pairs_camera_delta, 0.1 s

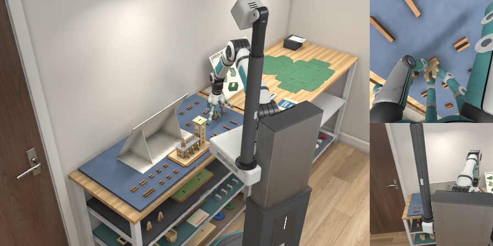R 187 -54 2502, 1 82 58, -76 -37 54, 20, tips 0 -18 147, 113 -37 129, 11 14 147, -11 14 147, -112 -36 130. Base. Camera 1461, -1 -81 -58

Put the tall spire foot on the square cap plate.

position x=+0 y=+0 z=+0 grip=-5 thumb thumb_x=+0 thumb_y=+4 thumb_z=+0 index index_x=-1 index_y=+0 index_z=+0 middle middle_x=-3 middle_y=-3 middle_z=+0 ring ring_x=+3 ring_y=-2 ring_z=+0 little little_x=-2 little_y=-1 little_z=-1 | base forward=+0 left=+0 turn_left=+0.0
